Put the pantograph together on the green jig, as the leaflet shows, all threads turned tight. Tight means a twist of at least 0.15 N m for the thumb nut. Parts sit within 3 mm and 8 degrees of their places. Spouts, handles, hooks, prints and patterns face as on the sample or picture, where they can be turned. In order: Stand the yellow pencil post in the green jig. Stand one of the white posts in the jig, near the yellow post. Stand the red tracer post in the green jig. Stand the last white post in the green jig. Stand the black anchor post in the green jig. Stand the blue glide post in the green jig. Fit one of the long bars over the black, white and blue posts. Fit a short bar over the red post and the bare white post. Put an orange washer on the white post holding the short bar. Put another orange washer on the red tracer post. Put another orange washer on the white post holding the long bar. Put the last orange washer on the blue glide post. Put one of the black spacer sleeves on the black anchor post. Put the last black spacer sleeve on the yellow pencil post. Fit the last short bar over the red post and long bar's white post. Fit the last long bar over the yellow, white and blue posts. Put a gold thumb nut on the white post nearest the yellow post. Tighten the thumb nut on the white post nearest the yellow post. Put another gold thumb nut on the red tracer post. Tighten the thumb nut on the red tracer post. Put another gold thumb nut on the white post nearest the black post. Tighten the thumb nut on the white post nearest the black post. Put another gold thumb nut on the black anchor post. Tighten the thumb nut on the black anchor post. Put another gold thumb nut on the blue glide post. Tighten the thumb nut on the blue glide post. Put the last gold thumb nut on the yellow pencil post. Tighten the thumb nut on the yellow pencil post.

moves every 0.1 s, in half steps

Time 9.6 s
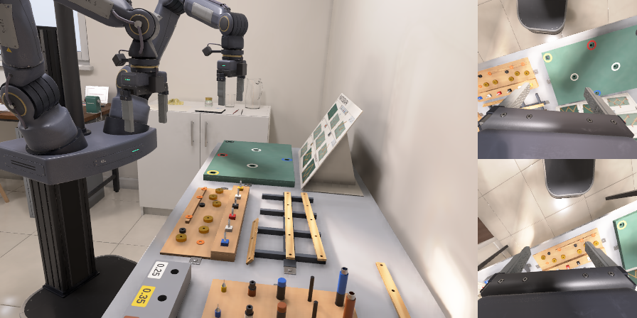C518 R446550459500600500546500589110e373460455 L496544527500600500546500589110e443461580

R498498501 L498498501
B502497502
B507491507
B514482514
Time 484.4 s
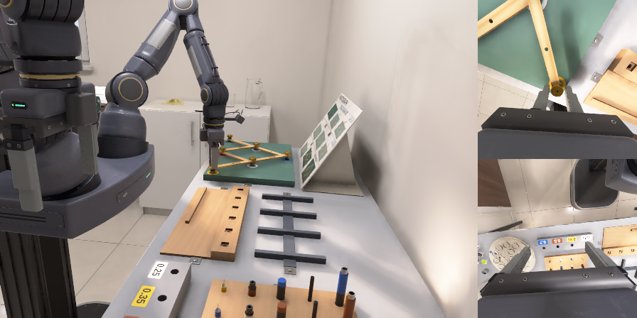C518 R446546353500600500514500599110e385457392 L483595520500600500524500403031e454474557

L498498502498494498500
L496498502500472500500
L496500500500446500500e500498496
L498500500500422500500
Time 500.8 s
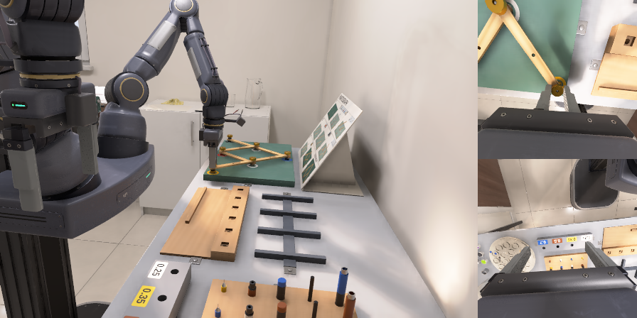C518 R446546353500600500514500599110e385457392 L483596520500600500489500401024e454476560

L498500500498510500500
hold
hold
L498500500500522500500
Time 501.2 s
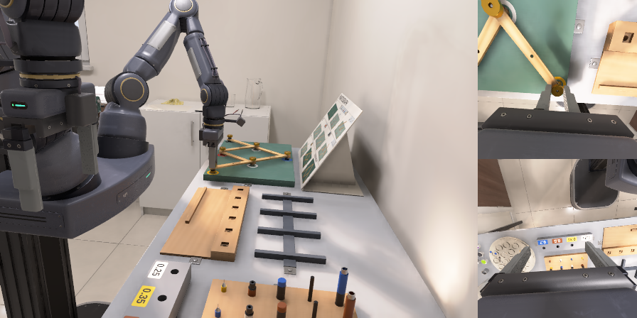C518 R446546353500600500514500599110e385457392 L483596520500600500486500401024e454476560

L498500500500540500500
L498500500500530500500
hold
hold
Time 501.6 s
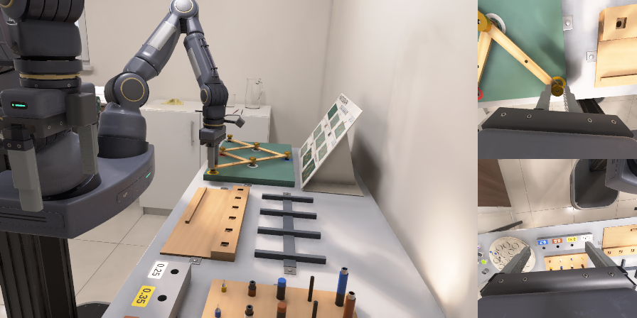C518 R446546353500600500514500599110e385457392 L483596520500600500469500405024e454477561

L498500500500502498510
hold
hold
hold
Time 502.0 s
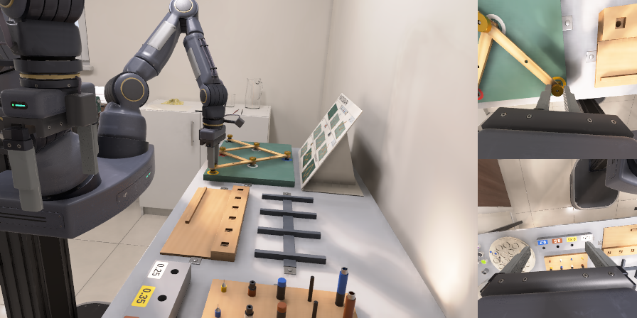C518 R446546353500600500514500599110e385457392 L483596520500600500469500405029e454477561

hold
hold
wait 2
L500482500
L500462500500498500540
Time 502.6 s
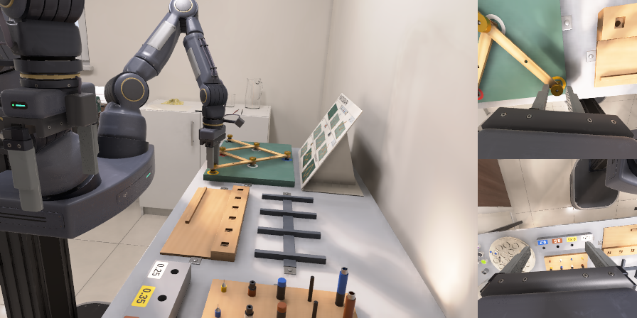C518 R446546353500600500514500599110e385457392 L483595520500600500468500405034e453476561

L498444504500492500540
L498432508500486500540
L500430518500478500540
L501430530500472500540
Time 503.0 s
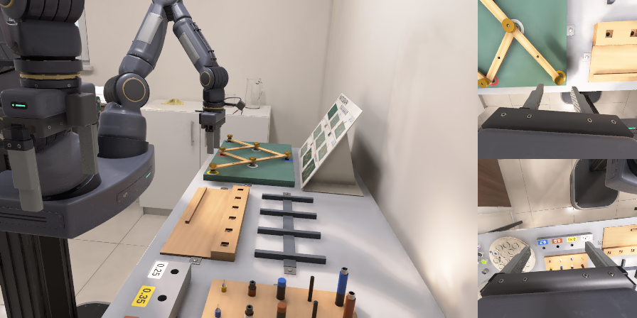C518 R446546353500600500514500599110e385457392 L483583521501600500476500403055e439467556

L503438542500470502540
L505444552500468502534
L507450560500466500500
L507454564500464500500
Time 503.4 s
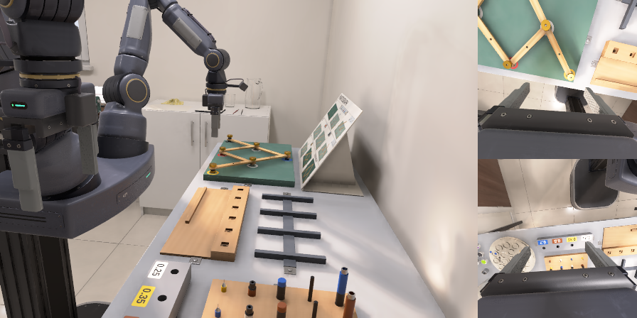C518 R446546353500600500514500599110e385457392 L484568533500600500503500400110e426460549

L506460566500464500500
L506464566500466500500
L506466568500464500500
L506466570500462500500
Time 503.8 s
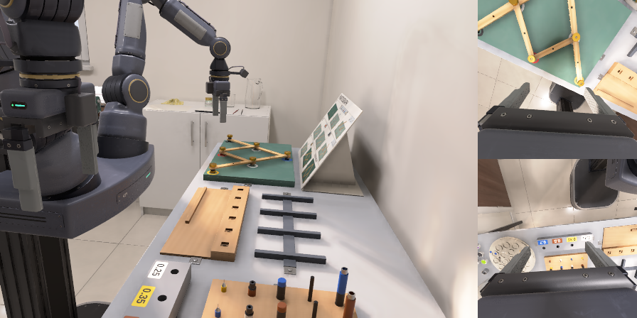C518 R446546353500600500514500599110e385457392 L486560547500600499530499405110e421457544

L506466570502464500500
L506466568502466500500
L506464570500464500500
L506464570500464500500
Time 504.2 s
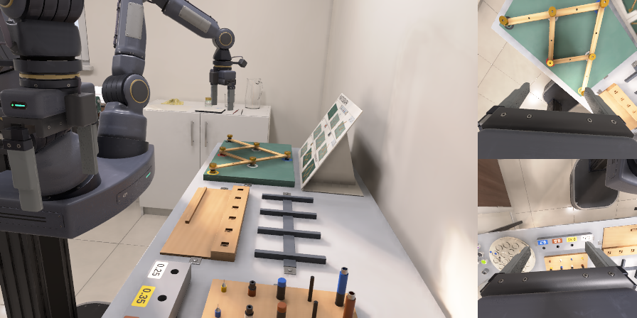C518 R446546353500600500514500599110e385457392 L488553562500600499555499416110e421457544

L506466568500466500500
L506466568500466500500
L504468566502466500500
L505468562502468500500
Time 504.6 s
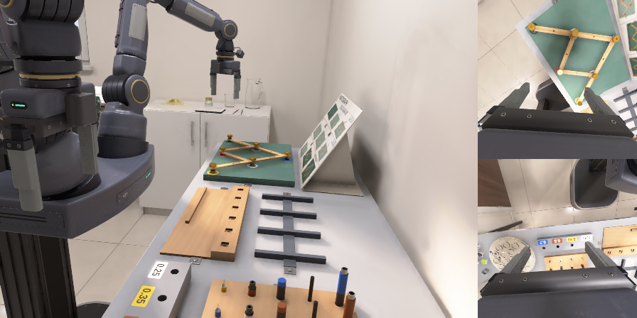C518 R446546353500600500514500599110e385457392 L489545577500600500575500434110e423459546

L505476544500470500500
L503484530500474500500
L500492514500484500500
hold
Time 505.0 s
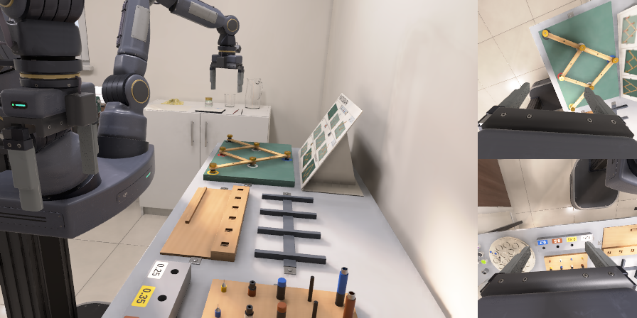C518 R446546353500600500514500599110e385457392 L490542585500600500585500448110e424460549

hold
hold
hold
hold
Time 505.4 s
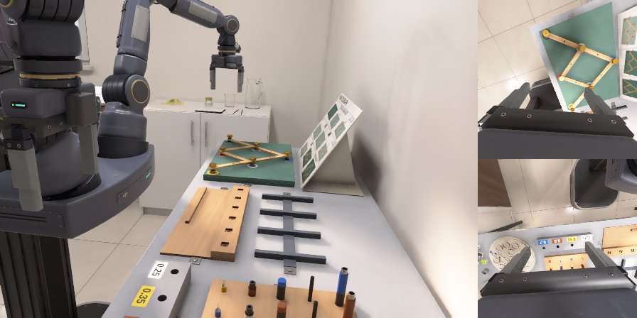C518 R446546353500600500514500599110e385457392 L490541585500600500586500449110e424460549

hold
hold
hold
hold
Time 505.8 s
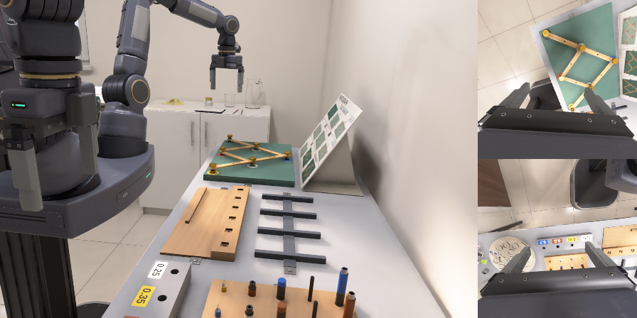C518 R446546353500600500514500599110e385457392 L490541585500600500586500449110e424460549

done
